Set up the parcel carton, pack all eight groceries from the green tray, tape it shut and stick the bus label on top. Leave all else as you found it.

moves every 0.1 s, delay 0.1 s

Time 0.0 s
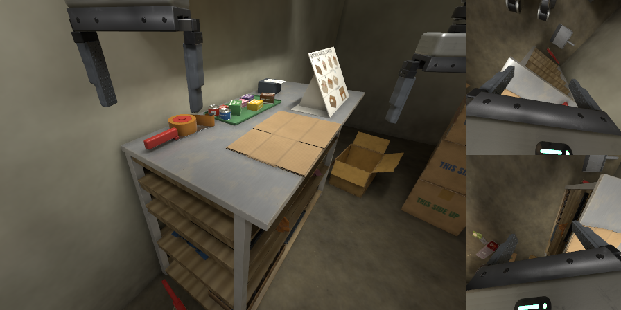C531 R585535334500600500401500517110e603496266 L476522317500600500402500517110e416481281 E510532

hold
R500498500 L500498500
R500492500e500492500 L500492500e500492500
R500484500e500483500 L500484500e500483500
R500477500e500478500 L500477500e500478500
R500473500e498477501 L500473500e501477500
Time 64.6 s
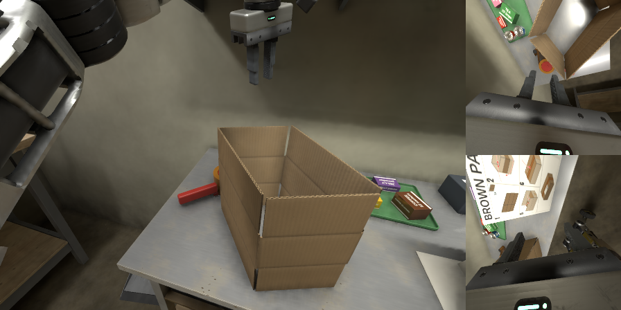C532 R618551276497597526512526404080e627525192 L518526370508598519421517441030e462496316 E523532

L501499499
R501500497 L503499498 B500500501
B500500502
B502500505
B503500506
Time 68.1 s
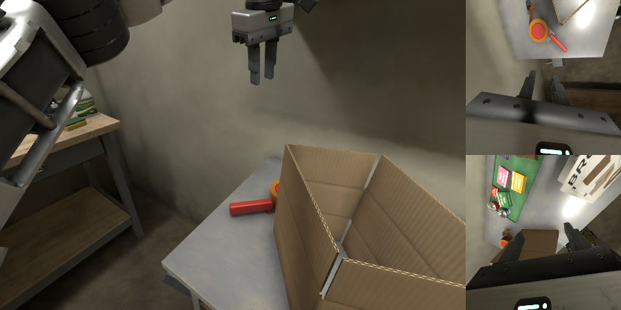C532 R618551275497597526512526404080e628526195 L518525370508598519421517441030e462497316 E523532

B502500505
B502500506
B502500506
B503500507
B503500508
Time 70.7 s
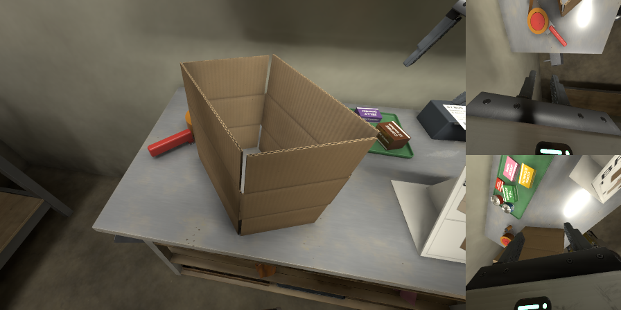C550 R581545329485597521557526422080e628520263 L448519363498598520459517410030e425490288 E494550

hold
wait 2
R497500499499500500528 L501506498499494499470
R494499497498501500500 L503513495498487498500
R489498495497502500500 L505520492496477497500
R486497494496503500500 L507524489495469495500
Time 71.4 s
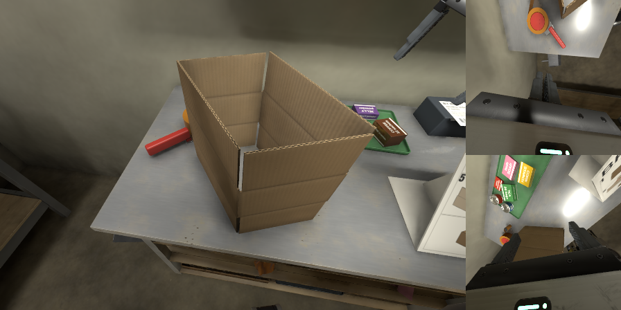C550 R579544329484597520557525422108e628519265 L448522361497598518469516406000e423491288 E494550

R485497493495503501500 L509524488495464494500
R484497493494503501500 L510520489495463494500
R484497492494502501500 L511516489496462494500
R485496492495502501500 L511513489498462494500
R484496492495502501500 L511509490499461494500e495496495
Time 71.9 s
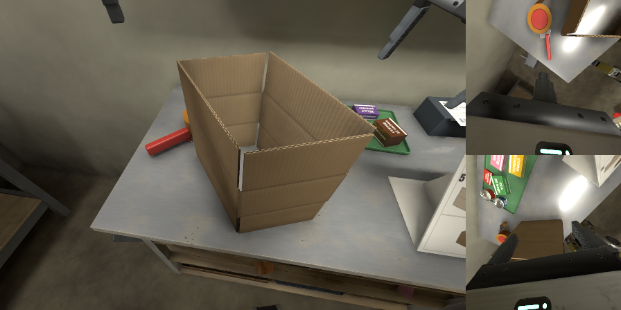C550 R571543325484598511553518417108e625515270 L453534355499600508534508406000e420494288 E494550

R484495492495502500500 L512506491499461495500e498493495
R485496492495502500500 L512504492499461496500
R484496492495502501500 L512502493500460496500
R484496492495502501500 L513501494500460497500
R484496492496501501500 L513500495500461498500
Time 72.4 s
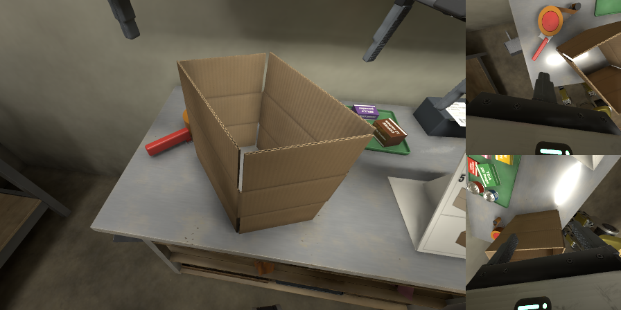C550 R562541320484599503549510414108e622512275 L459537350502600507589501454000e419491286 E494550

R484497491496501501500 L513499496500461498500
R484498491496501501500 L514498497499460498500
R483498492497501501500 L514497499499460498500e518490500
R483498492497501501500e493491506 L515498500498461499500
R483499491497501500500 L516498501497461499500
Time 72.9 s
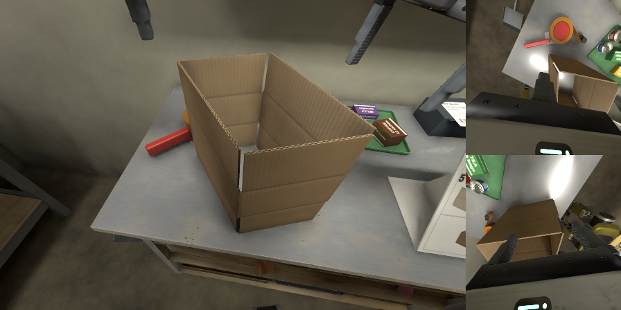C550 R553539316482598496547505412108e619508279 L466536349500600508596498527000e425487286 E494550

R483500492498501500500 L516499502497461498500
R482501492498500501500 L518501504497462497500
R482501492498500501500 L519502507497462496500
R483502493 L521504510496462495500
R482503493499501500500 L522506513496463494500
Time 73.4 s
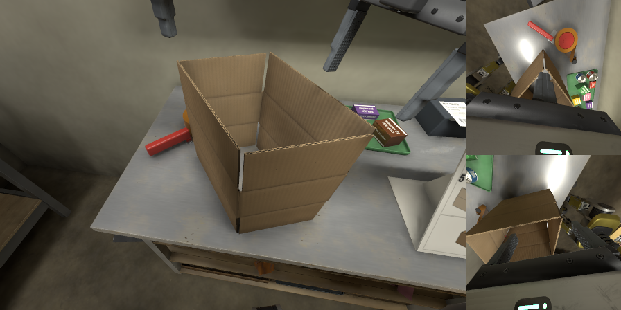C550 R543539311482598492546501411108e615505283 L476536351501600502553498585000e437486289 E494550

R482504493 L522509517497464494500
R483504493 L522511519498466494500
R487503495 L518511517499474494500
R492502497499501501500 L512508512500483496500
R496501498 L505504506501491498500
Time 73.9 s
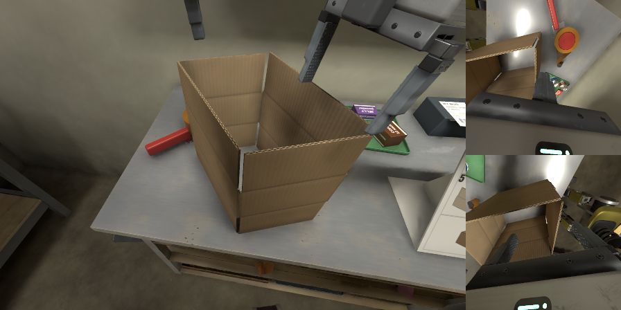C550 R534541307482598491545500411108e610502287 L487541359512599501493500600000e449494295 E494550

R499501499500500500500
hold
hold
R500505500 L500506500
R500511500 L500514500
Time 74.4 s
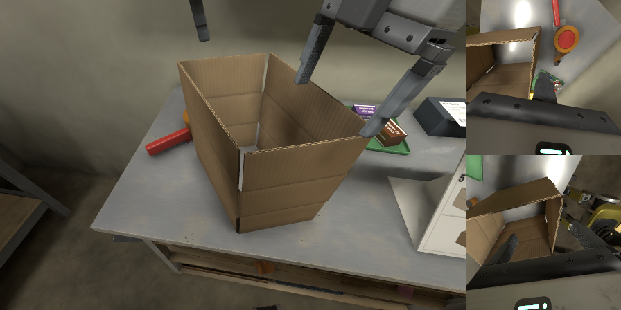C550 R533541307482598491544500410108e610502287 L489542361514599502485500599000e449495295 E494550

R500519501500499500500 L499524500
R500523502 L499529499500499500500
R498520505 L501523495
R495512509 L503514491
R493505514e492497507 L507505485
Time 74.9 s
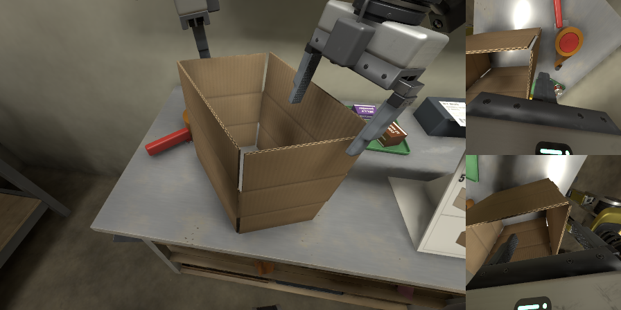C550 R533551308482598490545500411108e610506289 L489554360514599502484500599000e445497296 E494550

R492502517 L509501481e496486492
R490502519 L511501478
R490504520 L512504477
R490507520 L511508478
R490509520 L511512479
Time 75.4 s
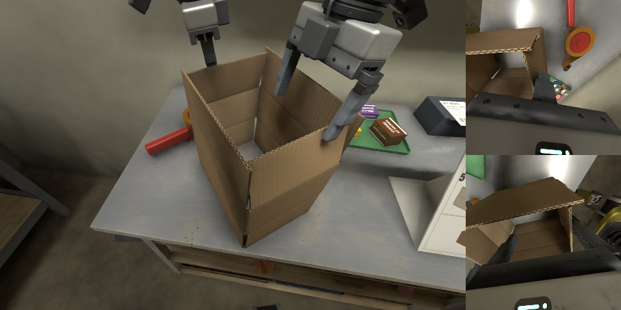C550 R528552317482598490545499411109e604504294 L493555350514599503484499599000e442490292 E494550

R490511520 L510516481
R491513519 L508519484
R492515516 L506521487
R493516514 L504522491
R495517511 L503522494
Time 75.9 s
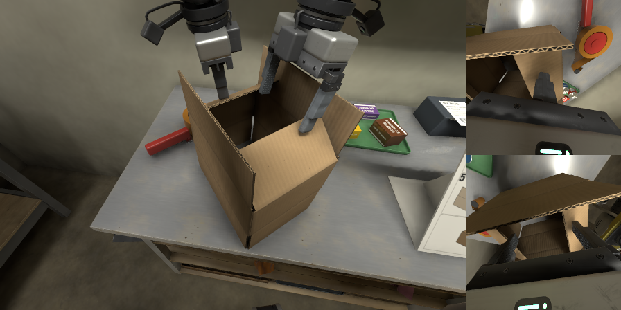C550 R524558326482598490545499411109e598506300 L498563341514599503484499599000e441488291 E494550

R496518509 L502521497
R496520507 L501515499
R497519505
R499515503 L500505500
R500510501 L500501500
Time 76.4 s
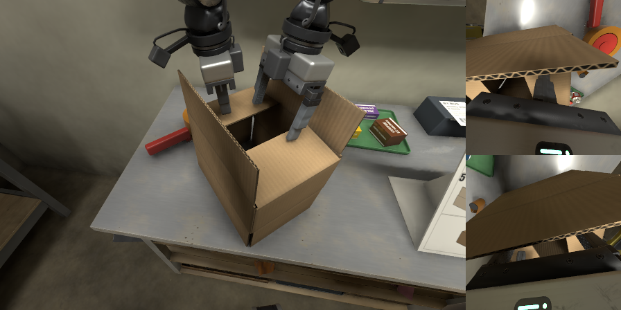C550 R522568330482598490545499411108e596510303 L499569339514599503484500599000e442490292 E494550

L501493499500502500500
R500503500 L502482498501503500500
L503474497502504499500
L503472495502504499500
L502472495502504499500
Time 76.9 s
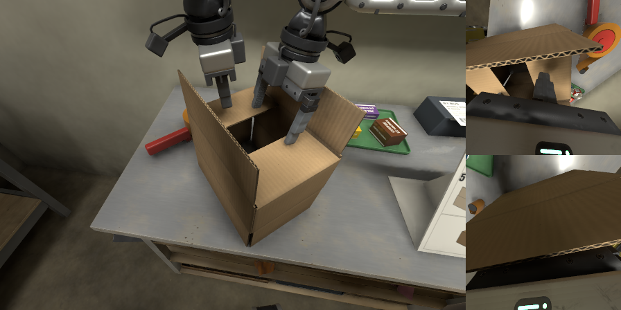C550 R521570331482598491545500411108e596511303 L500563338515599504488498599000e441487290 E494550

L503471495502505499500
L502466492503508499500
L500464489505511499500
L496476489506513498500
L493491490506513498500
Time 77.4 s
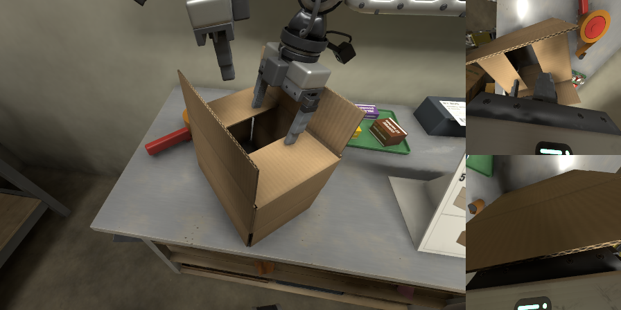C550 R521570331482598491545500411108e596511303 L501545334517598508501492600000e437479283 E494550

L492498491505513498500
L492499491505513498500
L491501490506512498500
L491501490506513498500
L491501490506513498500
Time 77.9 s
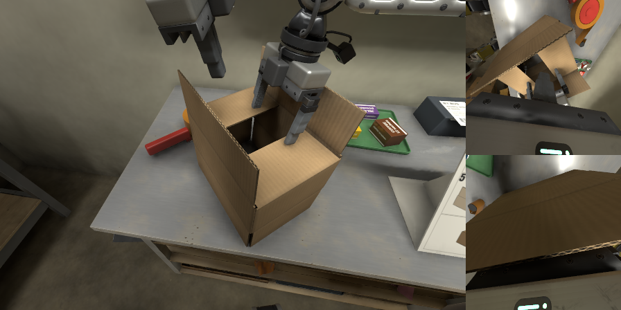C550 R521570331482598491545500411108e596511303 L497543328523596514525480595000e426478279 E494550

L491502490506513498500
L491502489506513498500
L491501489506513498500
L491501490506514499500
L491502490506513499500
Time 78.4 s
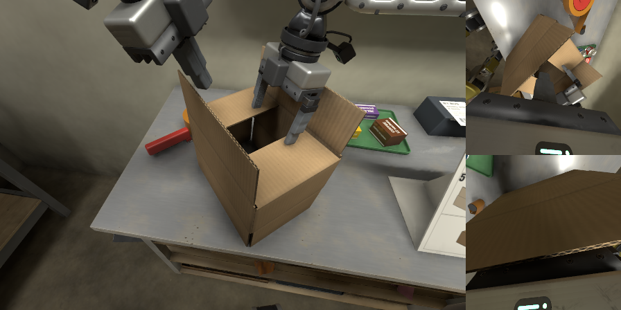C550 R521570331482598491545500411108e596511303 L492543322531593518546468583000e414480274 E494550

L492506490505512498500
L493510491505511498500
L493513492504510498500
L494514493504510499500
L497518496503507499500
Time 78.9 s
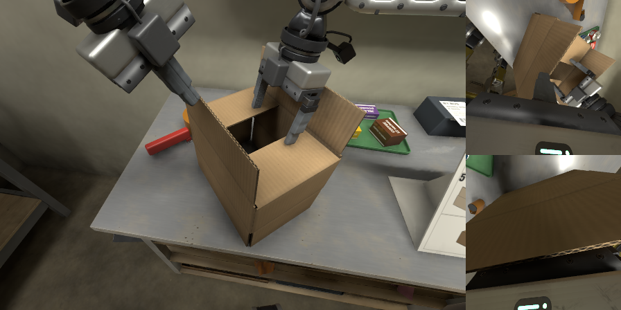C550 R521570331482598491545500411108e596511303 L487547317538590520562459566000e404485271 E494550

L503521500502504499500e502503506
L511514505
L518504509
L521501510
L521504510
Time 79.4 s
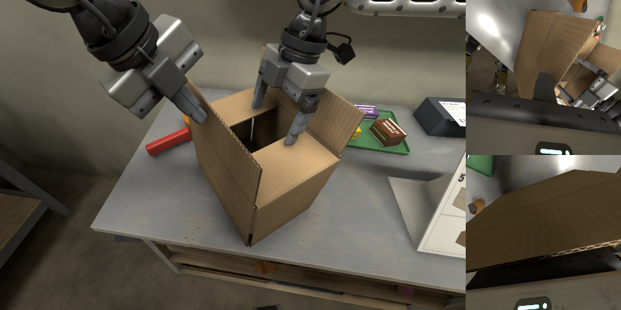C550 R521570331482598491545500411108e596511303 L491555318541589520567456560000e407487275 E494550

L521508510
L521513510
L518519509
L515523507
L510524504
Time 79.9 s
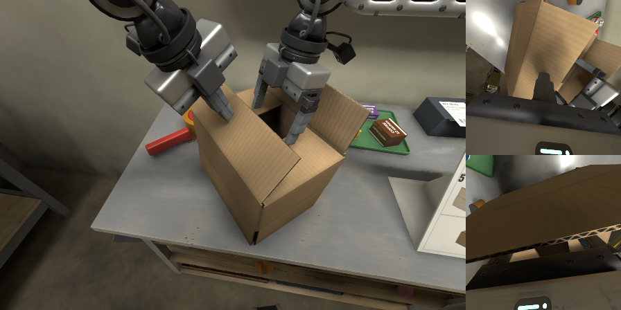C550 R522570331482598491545500411108e596511303 L501559323541589521566455560000e417487282 E494550

L507523502
R501503500 L503521500
L501517499
L499512498
hold
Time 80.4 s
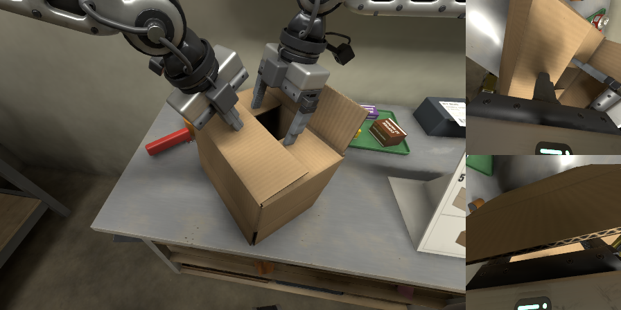C550 R521570331481598491545500411108e596511303 L505567325542588522566454559000e422490287 E494550

hold
hold
R503492501500499500500
R504482501
R503474501500498500500 L499505498
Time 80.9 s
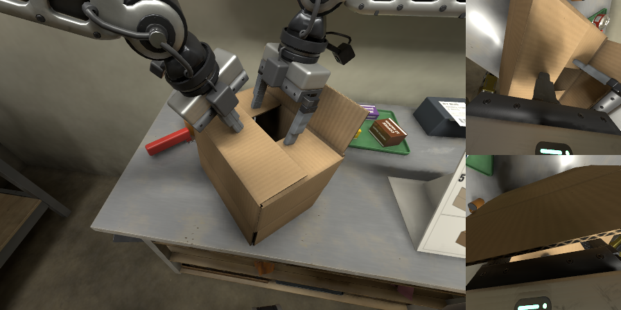C550 R522569331481598491546500411108e596511303 L505568325542588521566455559000e422490287 E494550

R503471501
R503471501500498499500
R503471501500497500460e497485496
R503468505501492500460
R503468508502487499460
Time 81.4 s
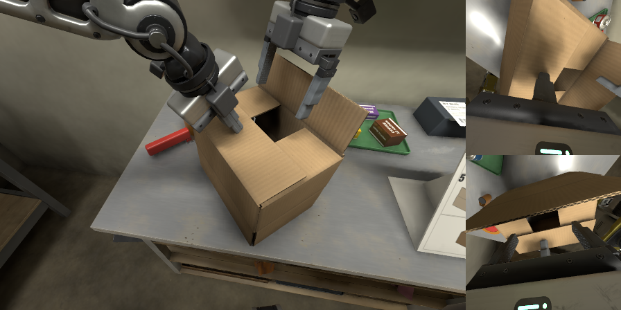C550 R523554331482598490549500413106e596505301 L505568325541589521566455560000e422490287 E494550

R501480510503484499483
R499493511503483500500
R499499511504482500500
R499499511504482499500
R499499511504483499500
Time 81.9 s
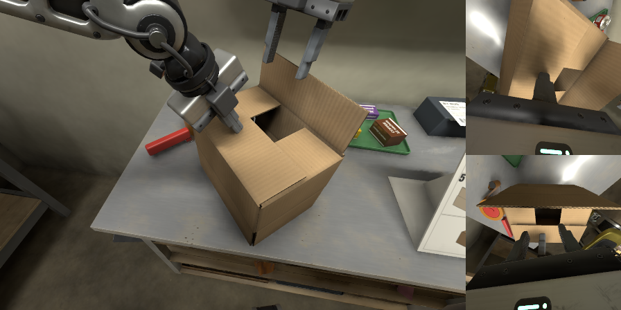C550 R524544336485598491573505431058e591502302 L505568325541589521566455560000e422490287 E494550

R498500511504483499500
R499500512504482499500
R499500512504482500500
R499500512504483500500
R498500511504483499500
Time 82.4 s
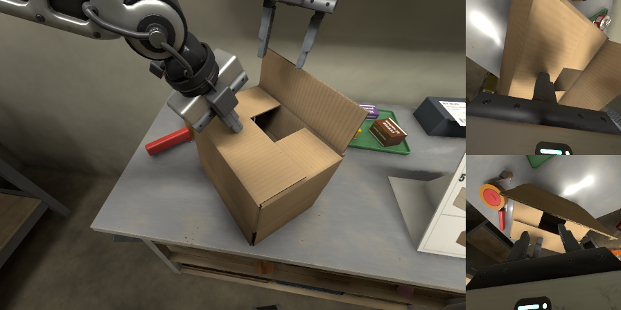C550 R523544343489599494591507460058e587503305 L505568325541589521566455560000e422490287 E494550

R498499511504482499500
R499499511504482500500
R499500511504482500500
R498500512504482499500
R498500512504483499500
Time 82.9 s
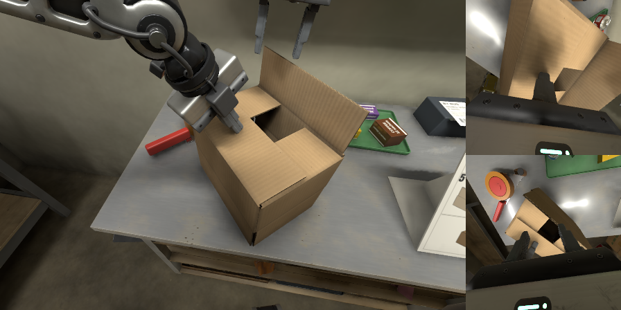C550 R522544349492600498599508493058e583504307 L505568325541589521566455560000e422490287 E494550

R498500511504483499500
R498500511504482500500
R498501512504483500500
R498501511503483499500
R499504511503483499500
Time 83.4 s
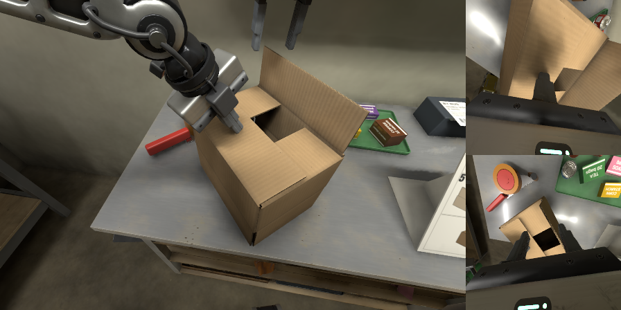C550 R521544355493600502596506527058e579505309 L505568325541589521566455560000e422490287 E494550

R499515510504485500500
R498526508503488500500
R495523502502493500500
R492515497501497500500
R489506494
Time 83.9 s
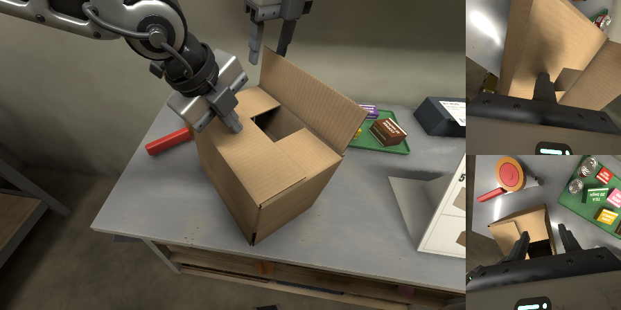C550 R519552359493600506587504550058e578509310 L505568325541589521566455560000e422490287 E494550

R487502493
R486501492
R486503492
R486506492
R486508492e493500502
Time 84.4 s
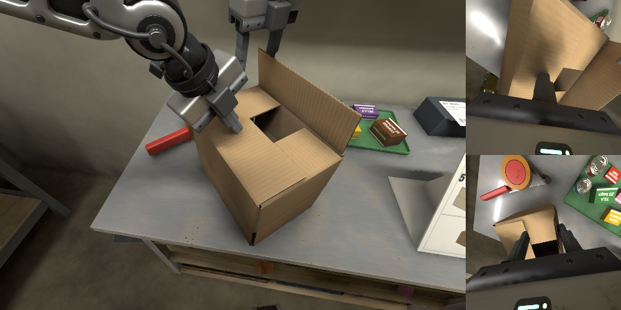C550 R513554355493600507586503550059e576509311 L504568325541589521567455560000e422490287 E494550

R486511492e493500502
R486513492
R488515493
R490517494
R491518495
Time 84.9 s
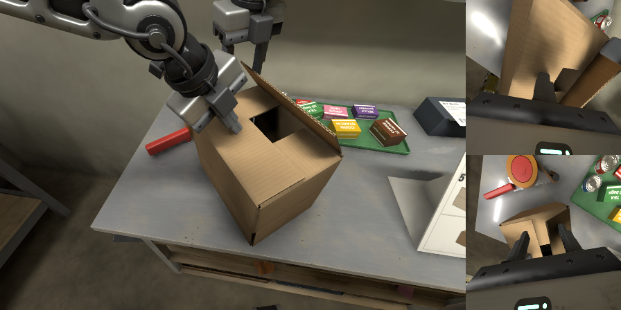C550 R507558352493600507586502551059e573510312 L504568325541589521567456560000e422490287 E494550

R492519496
R495521497
R497523498
R499520500
R500516500
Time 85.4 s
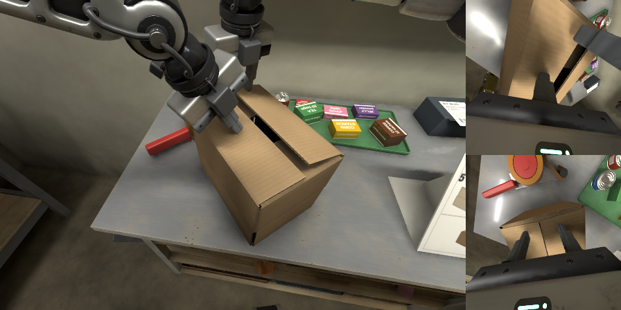C550 R503566349493600507586503551058e571513313 L505568325541589521566455560000e422490287 E494550

R501511501
hold
hold
L500494499
L498485498
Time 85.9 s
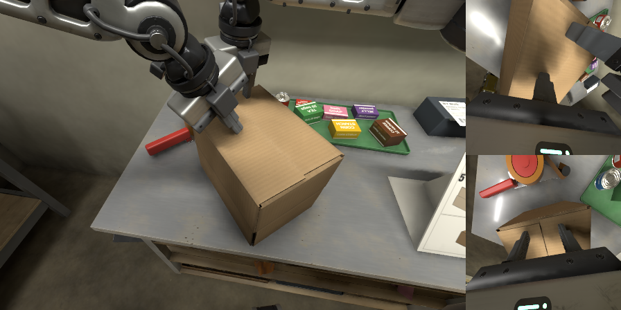C550 R502569349493600506586503551058e571515314 L505568325541589521566455560000e422490287 E494550

L490476499499496500500
L479474499498491499500
L459486499496483496500
L443501502493474494500
L440514510490469492500
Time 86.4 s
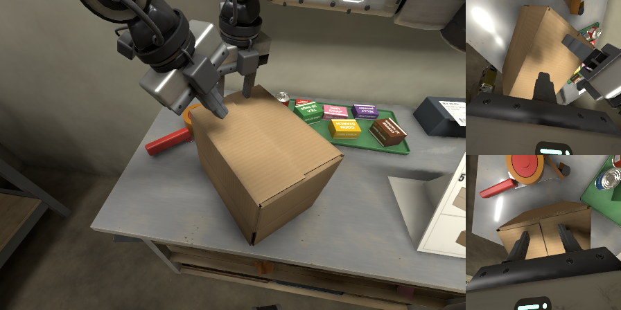C550 R502569349492599506586504551058e571515314 L495558324540589524556456570000e412486279 E494550

L446524519488467492540e467521487
L457535530486468492540e477536505
L467544539484470492540
L475549544484471493517
L481551544485471494500
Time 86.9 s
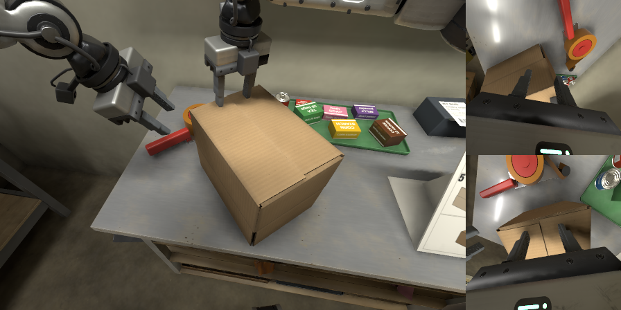C550 R502569349492600506586503551058e571515314 L468573336539588526499472596046e398500276 E494550

L482551542486469494500
L482549538488469495500
L484537527492475496500
L488524516496483498500
L494511508499491499500
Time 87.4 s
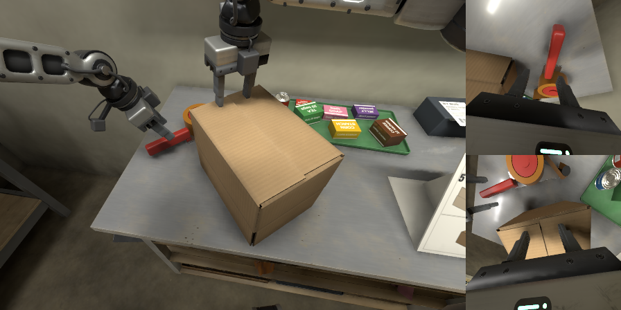C550 R502569349492600506586504551058e571515313 L458599356535591524447498585054e405515288 E494550

L499503503
hold
L500500501500500500500
hold
L501501501
L504504503
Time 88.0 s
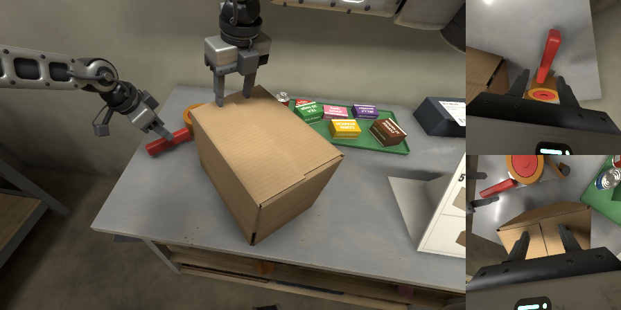C550 R502569349492600506586503551058e571515314 L456601358534590525440500580054e406517289 E494550

L508508507
L513514511500501500500
L516518514
L514519512
L511517509
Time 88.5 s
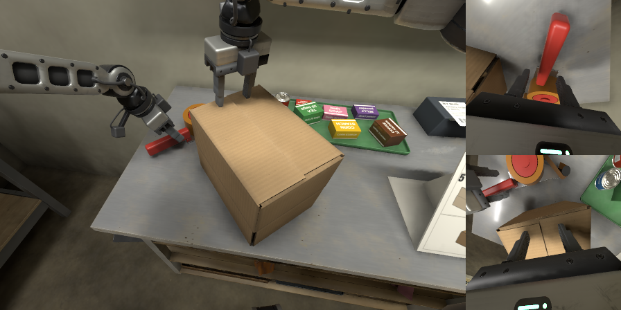C550 R502569349492600506586504551058e571515313 L462608363534591525441500581054e412522294 E494550

L507515506500500500500
L505514504
L504511503
L503507502
L501503502
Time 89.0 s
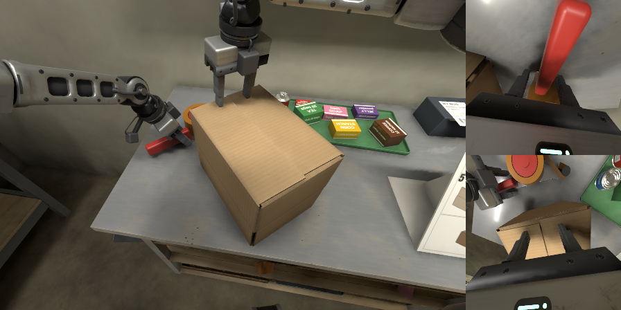C550 R502569349492600506586504551058e571515314 L466615365534591525441500581054e417529297 E494550

hold
hold
L500501500500500500460
L500501500500500500460
L500500500500500500460
L500500501500500500478
